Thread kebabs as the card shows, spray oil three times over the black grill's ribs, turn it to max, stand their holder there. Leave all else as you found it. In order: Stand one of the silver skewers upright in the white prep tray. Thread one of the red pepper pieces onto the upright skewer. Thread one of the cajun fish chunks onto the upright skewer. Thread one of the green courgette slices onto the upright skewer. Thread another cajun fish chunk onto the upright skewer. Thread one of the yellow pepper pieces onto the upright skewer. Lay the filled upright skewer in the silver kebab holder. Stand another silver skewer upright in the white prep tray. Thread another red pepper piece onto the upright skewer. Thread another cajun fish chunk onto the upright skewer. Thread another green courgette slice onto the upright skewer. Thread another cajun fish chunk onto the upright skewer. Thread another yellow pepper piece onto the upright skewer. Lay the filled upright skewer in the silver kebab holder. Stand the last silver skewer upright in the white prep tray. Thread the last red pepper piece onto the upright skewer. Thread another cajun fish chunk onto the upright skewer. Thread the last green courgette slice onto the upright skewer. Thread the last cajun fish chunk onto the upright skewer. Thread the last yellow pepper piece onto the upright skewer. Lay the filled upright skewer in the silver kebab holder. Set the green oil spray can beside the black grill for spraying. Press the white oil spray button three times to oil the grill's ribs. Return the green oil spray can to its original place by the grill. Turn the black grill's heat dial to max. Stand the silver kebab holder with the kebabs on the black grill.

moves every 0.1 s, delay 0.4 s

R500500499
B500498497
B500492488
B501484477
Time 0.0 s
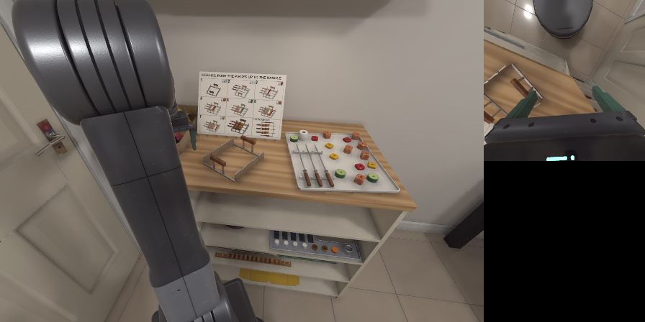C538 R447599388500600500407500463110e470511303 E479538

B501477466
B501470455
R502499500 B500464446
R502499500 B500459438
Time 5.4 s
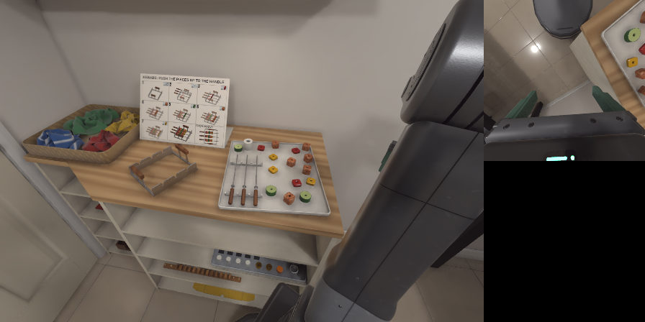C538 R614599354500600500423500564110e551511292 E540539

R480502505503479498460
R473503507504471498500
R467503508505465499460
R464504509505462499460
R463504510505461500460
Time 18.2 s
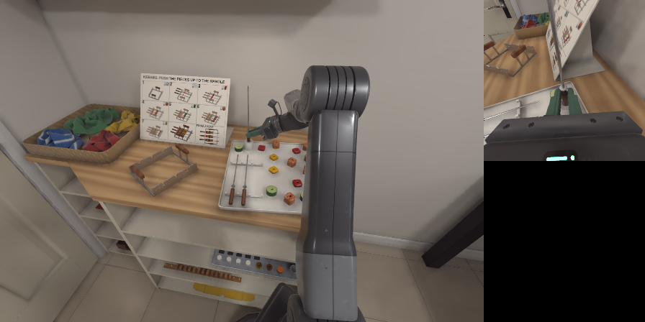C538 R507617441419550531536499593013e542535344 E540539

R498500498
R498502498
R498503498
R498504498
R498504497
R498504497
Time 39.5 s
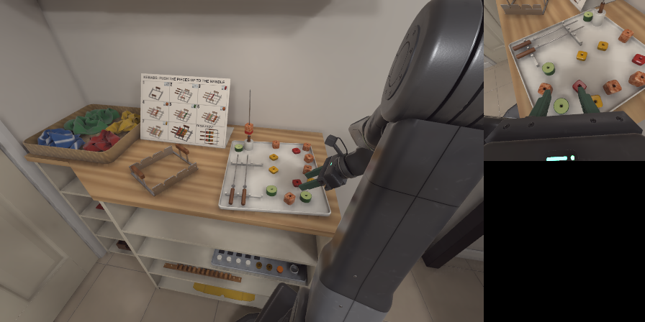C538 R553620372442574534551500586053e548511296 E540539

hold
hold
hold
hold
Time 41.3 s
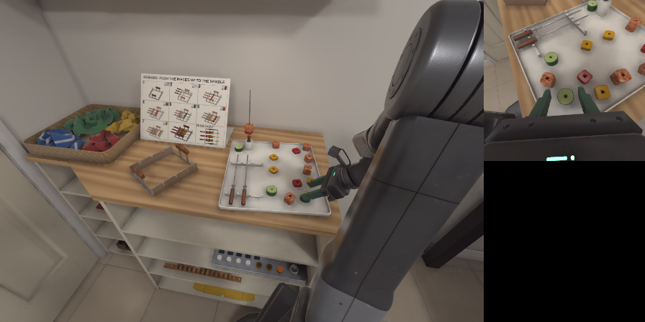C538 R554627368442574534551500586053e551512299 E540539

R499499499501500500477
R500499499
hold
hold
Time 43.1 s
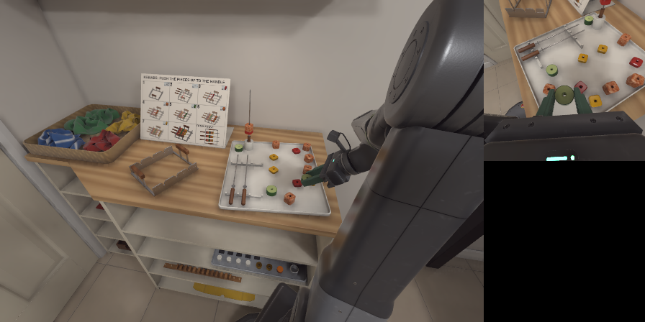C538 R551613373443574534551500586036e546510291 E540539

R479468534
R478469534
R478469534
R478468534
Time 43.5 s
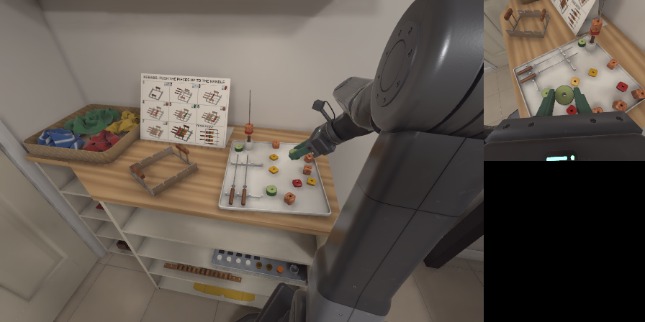C538 R541598387443575534551500586036e543510291 E540539

R479468534
R478469534
R478469534
R478469534
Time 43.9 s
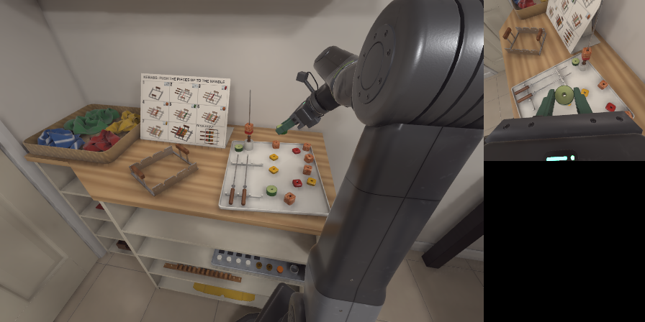C538 R532584403442574534551500586036e541511297 E540539

R478472535
R477478536
R478490534
R481500530
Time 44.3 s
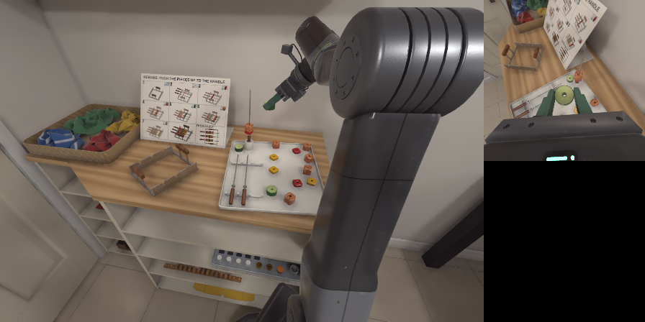C538 R522571419443575534551500586036e539513307 E540539

R485504522
R491503514
R496501505
R499500500
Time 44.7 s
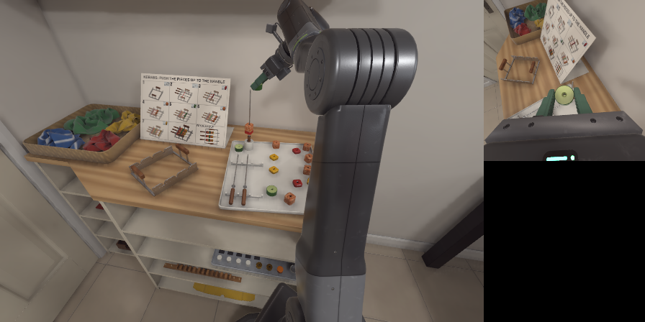C538 R512562435443575534551500586036e536519321 E540539

hold
hold
hold
hold
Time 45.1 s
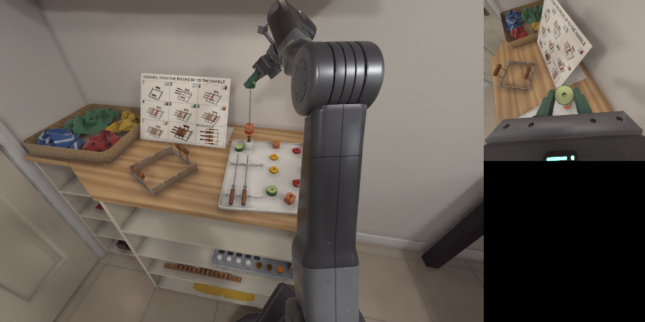C538 R507564442442574534551500586036e534523328 E540539

R500498498
hold
R501498498
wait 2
R500499498
R499500498
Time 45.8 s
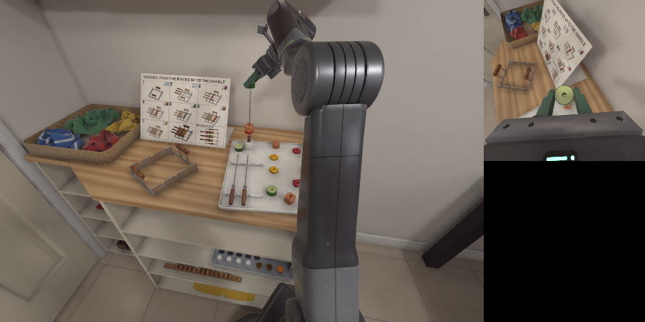C538 R507563442442574534551500586036e534523328 E540539

R499502498
R499504498
R500506498
R500510498
R501515499
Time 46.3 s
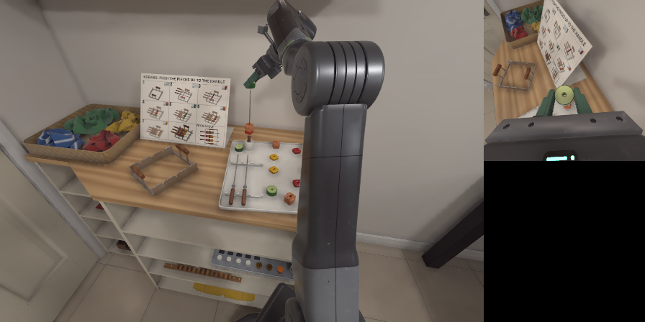C538 R507564442442574534551500586036e534523328 E540539

R501523499
R500533499
R500540498
R500544498
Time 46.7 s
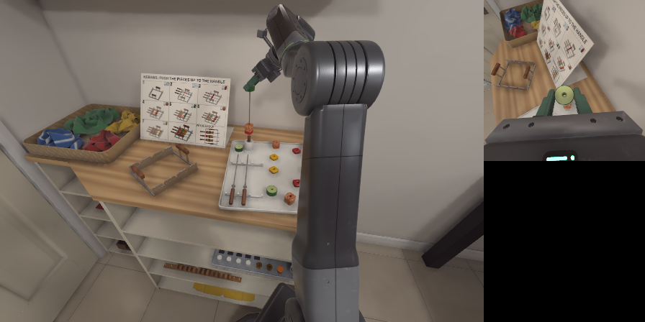C538 R507567442442574534551500586036e534523328 E540539

R501542498
R500538498
R500530499
R500521499
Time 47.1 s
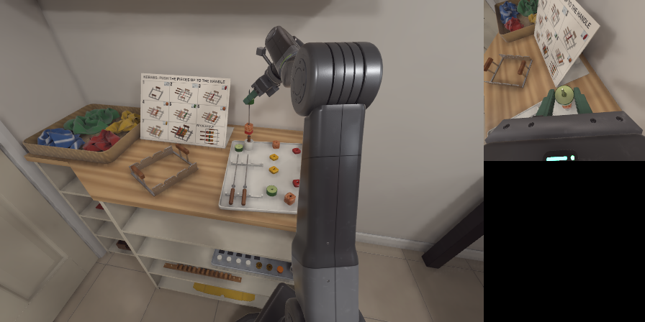C538 R507581442442574534551500586036e534524329 E540539

R501511498500500500517
R501504498
hold
hold
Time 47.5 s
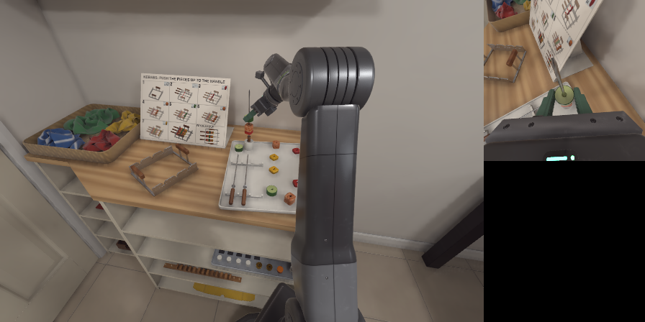C538 R507598442442574534551500586036e534526332 E540539

hold
hold
hold
hold
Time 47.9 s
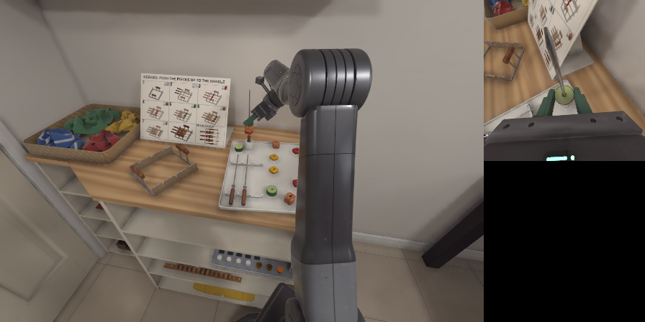C538 R507602442442574534551500586036e534526333 E540539

hold
hold
R501498498500500500491
R508497494
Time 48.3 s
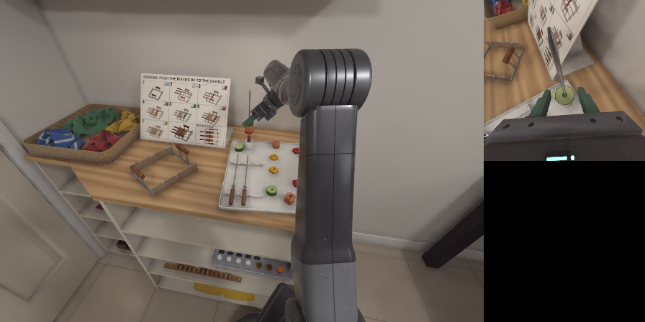C538 R507602442442574534551500586053e534526333 E540539

R516496488
R523497478500502500500
R526499468500503500500
R523504460500504500500
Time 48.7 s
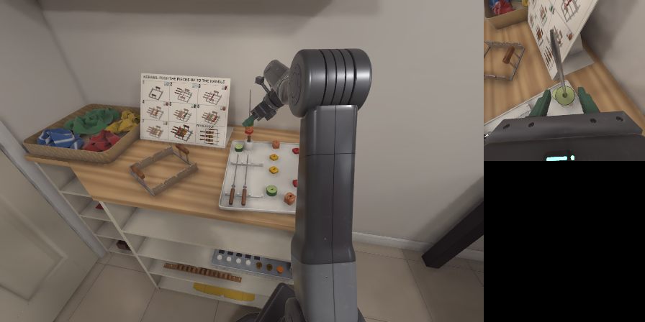C538 R507602442442574534551500586053e534526333 E540539

R518510456500505500500
R515513454500505499500
R515513453499505499500
R516512453499505500500
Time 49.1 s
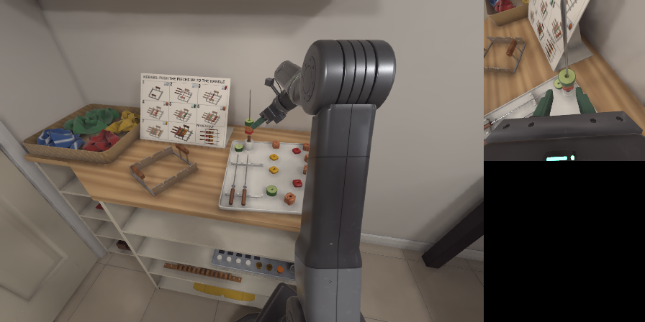C538 R516601433443574536553500585044e538522325 E540539

R516512454500506500500
R516512454500506500500
R516513454499505500500
R516513454499505500500
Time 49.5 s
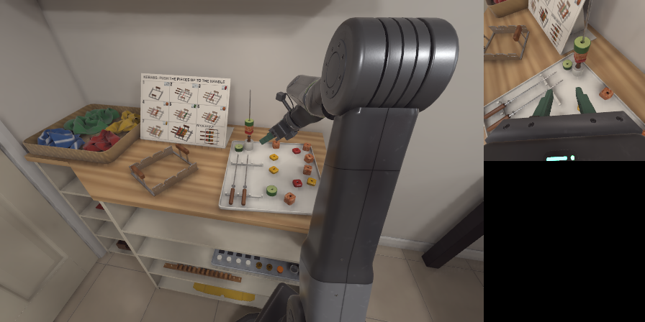C538 R524606413446574540560500580044e540515310 E540539

R515513454500506499500
R514512456500506499500
R514511459499505500500
R513510465499504500500
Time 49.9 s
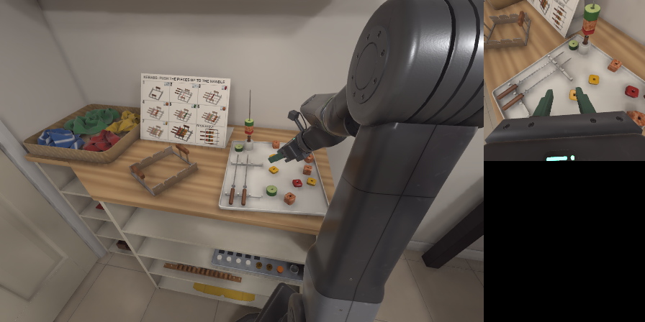C538 R531612393450574545566500575044e541510296 E540539

R510508472500503500500
R506506480500502500500
R504504487
R502502494499501500500
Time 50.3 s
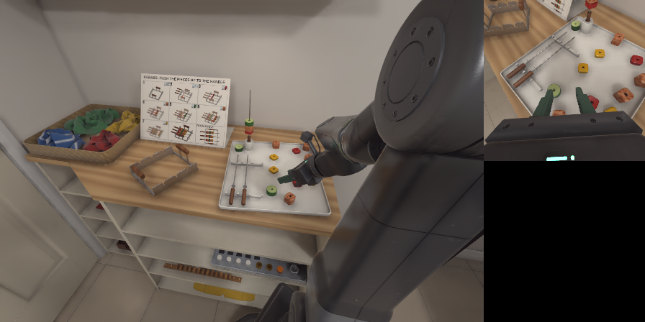C538 R537618374454574549573500569044e540508282 E540539

hold
hold
hold
hold
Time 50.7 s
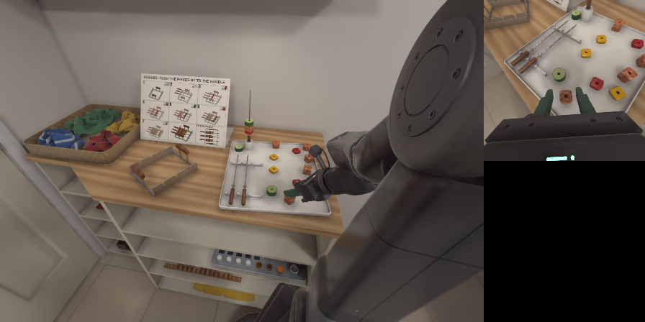C538 R540620365456574551575500566044e539508277 E540539

hold
hold
R501500501
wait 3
R498508502
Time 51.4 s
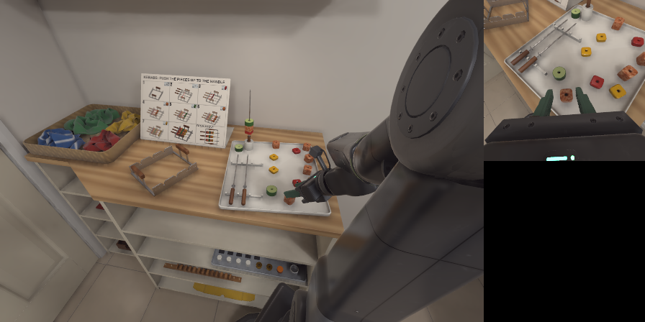C538 R541621364456574550576500565044e539508277 E540539

R497516505
R498521504500501500500
R499522502
R500517500
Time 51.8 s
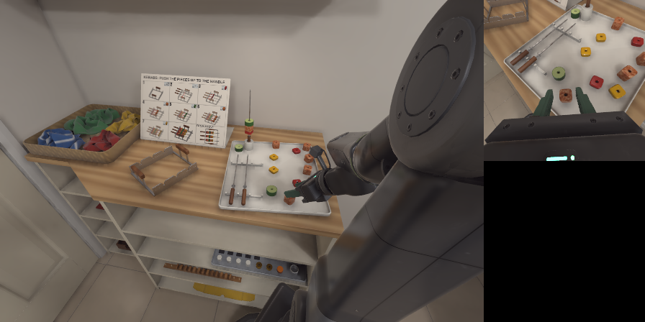C538 R541621365456574550576500565044e539508277 E540539

R500511500
R500505499
hold
hold
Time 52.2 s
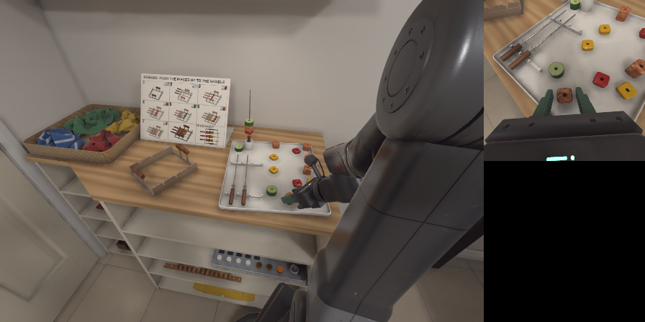C538 R540630366457574551576500565044e542509287 E540539

R500500500500500500477
hold
hold
hold
hold
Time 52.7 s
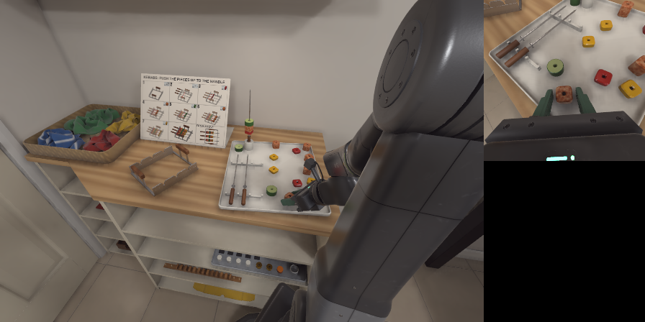C538 R540632366456574551576500565044e543509290 E540539

hold
hold
R500499499500500500490
hold
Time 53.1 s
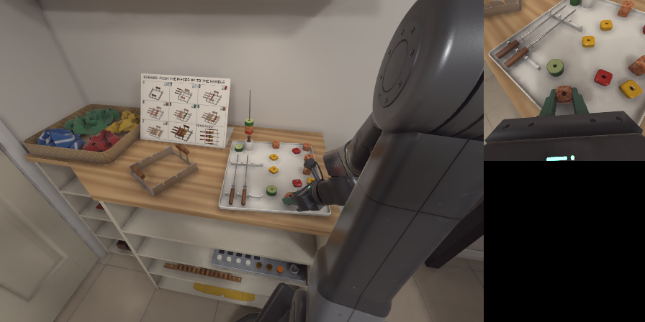C538 R540632366456574551576500565028e543509290 E540539

R500500500
hold
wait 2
R501488499
R501475500
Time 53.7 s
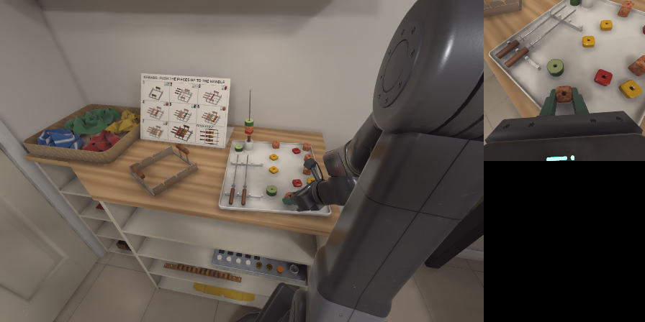C538 R540632366457574551576500565028e543509290 E540539

R499463502501499499500
R496456506
R492457516500498500500
R488462527500496501500
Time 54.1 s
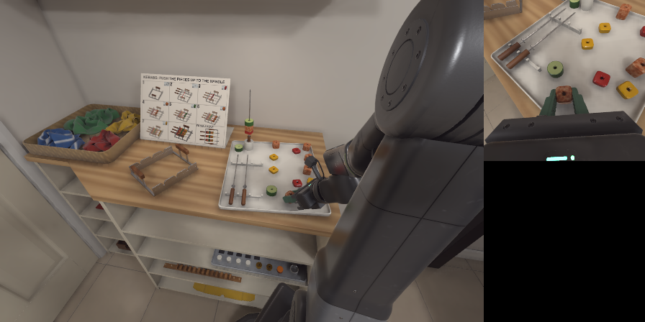C538 R540629366456574551576501565028e542509288 E540539

R486466534500495501500
R485468535500494500500
R484469535500494500500
R484469536501495500500
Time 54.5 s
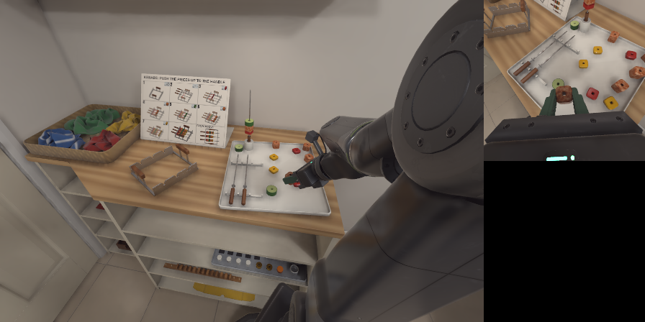C538 R537611372456575550574500567028e538508274 E540539

R484468536501495501500
R484468535500495501500
R485469535500494500500
R485469535501494500500
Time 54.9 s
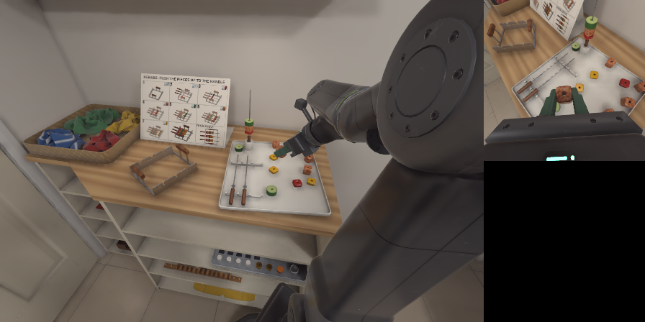C538 R531596387452575545568500573028e539508279 E540539

R485468535501495501500
R485468535501495501500
R485468535500495500500
R484469535500495500500
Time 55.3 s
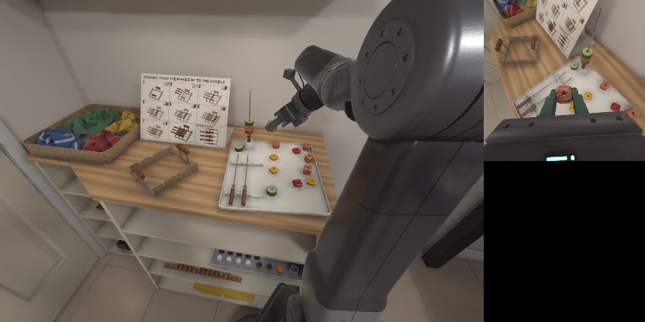C538 R524583403448575541562500579028e539509290 E540539

R484473537501495501500
R483479538501496501500
R484490536
R486501532501499501500
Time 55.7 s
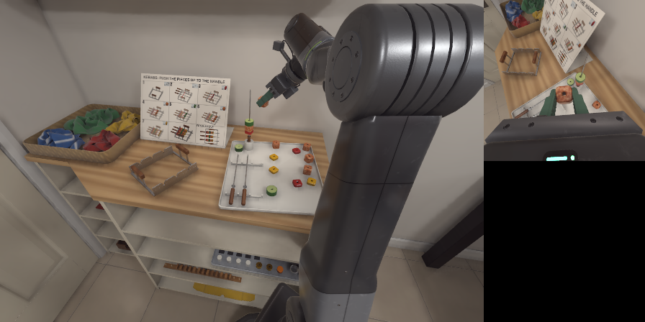C538 R517569419445575537556500583028e538512303 E540539

R490504523
R494503514
R497500506
hold
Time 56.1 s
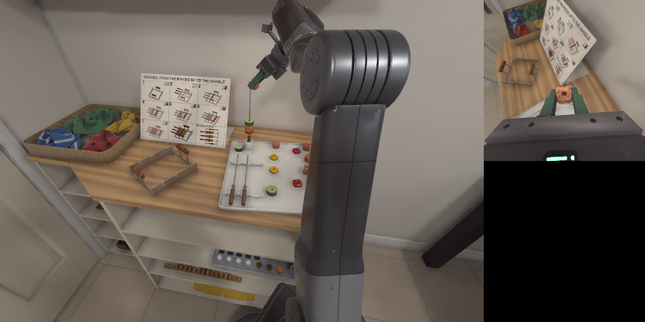C538 R509562436443575534551500586028e535519320 E540539

hold
hold
hold
hold
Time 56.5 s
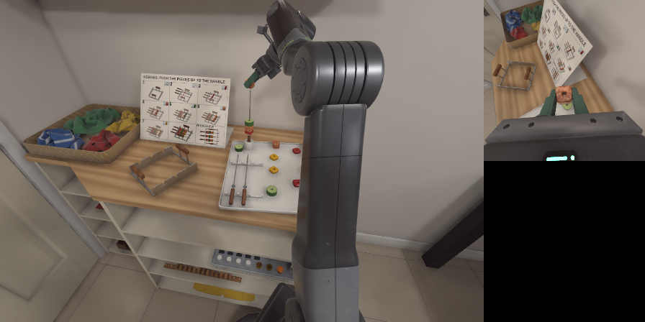C538 R507564442442574534551500586028e534523328 E540539

R500498497
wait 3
R500501499
R500504499
R500506498
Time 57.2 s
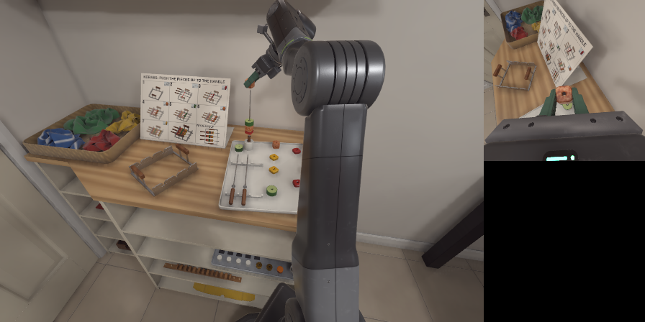C538 R507563441442574534551500586028e534523328 E540539

R500507498
R500511498
R501517499
R501524499
R500531498
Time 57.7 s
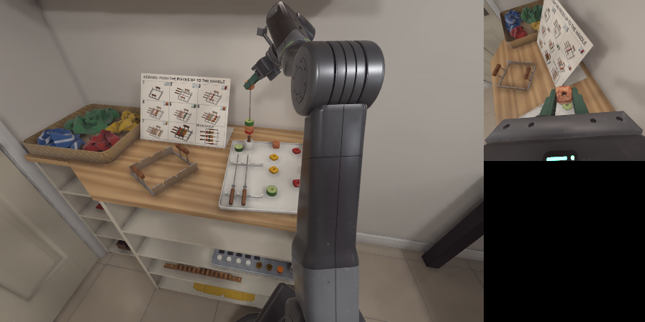C538 R507565442442574534551500586028e534523328 E540539

R500537498
R501539498
R501536499
R500530499
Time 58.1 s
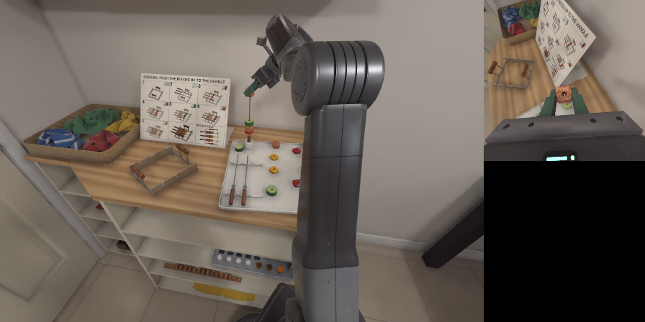C538 R507573442442574534551500586028e534523328 E540539

R500521498
R500513498500500499516
R500505498
R500501498500500500500
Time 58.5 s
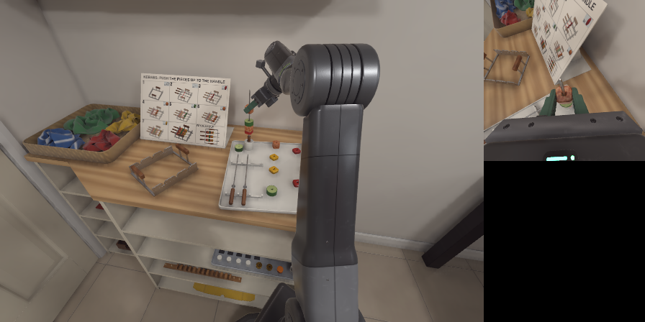C538 R507590442442574534551500586028e534524330 E540539

hold
hold
hold
hold
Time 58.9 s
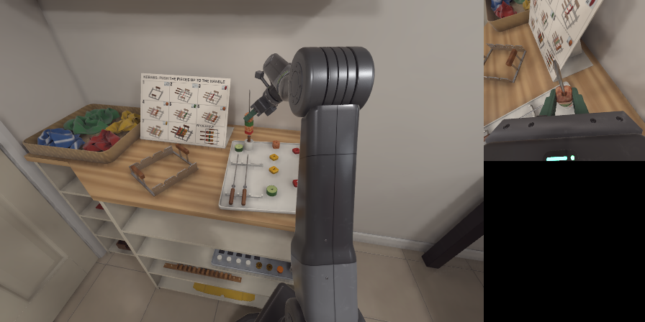C538 R507597442443575534551500586028e534526332 E540539

hold
hold
R508497494
R517496489
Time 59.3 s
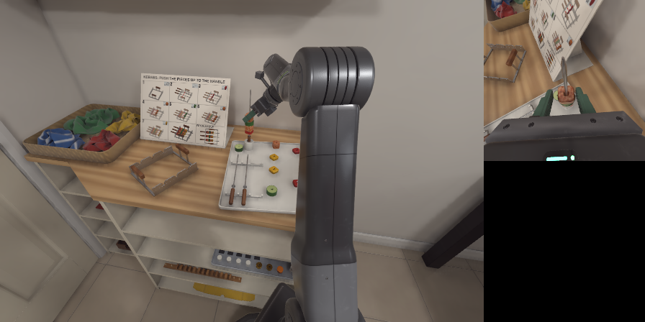C538 R507597441443574534551500586044e534525332 E540539

R526501483500503500500
R531509479500506500500
R531520477500510500500
R528531478500513500500
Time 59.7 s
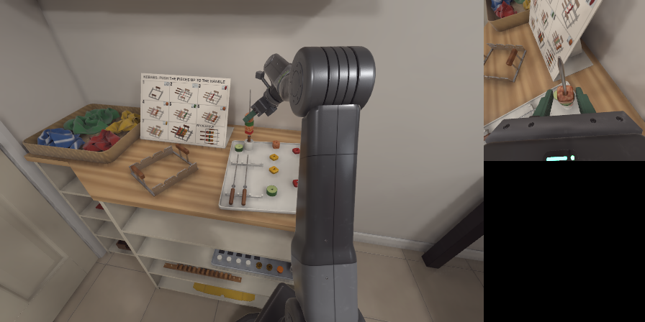C538 R508597441443574534551500586044e535525331 E540539

R526534479500514500500
R525532480500514500500
R521527483500511499500
R517521486500509499500
